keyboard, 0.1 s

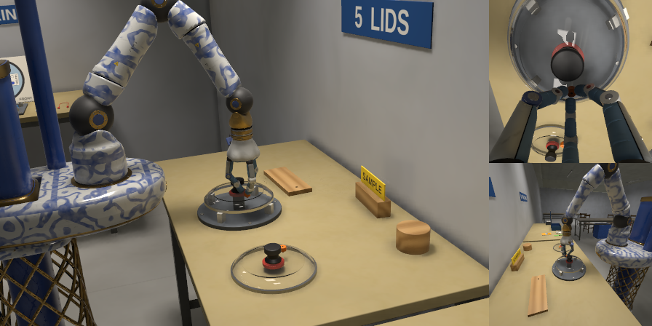R -34 574 1410, 0 100 0, 100 0 -9, 13, tips 0 -13 146, 14 8 146, -13 7 147. Base. Camera 667, -2 33 94, 100 7 0

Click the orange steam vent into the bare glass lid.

> x9 thumb 0 1 0 index -1 -1 0 middle 1 -1 0
